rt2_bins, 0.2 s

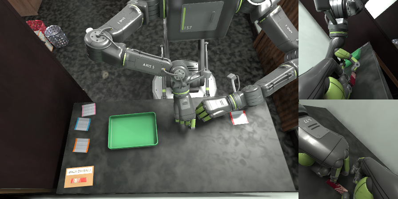R 489 -76 789, 3 2 -100, 98 19 3, 29, tips 15 16 107, 16 78 107, 6 44 74, -10 40 66, -21 39 59. L 470 -36 789, 14 -58 -80, -18 78 -60, 0, tips 21 -44 80, 17 -50 125, 6 -43 74, -10 -40 67, -22 -39 60. Base. Camera 754 -172 1512, -45 -8 -89, 0 100 -9

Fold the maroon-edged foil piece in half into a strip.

0 117 126 128 127 132 119 189 128 131 128 128 127 128 128 128 127 128 128 128 128 128 127 128 128 129 128 128 128 255 128 128 128 128 128 128 128 128 128 128 128 128 128 128 128 128 128 128
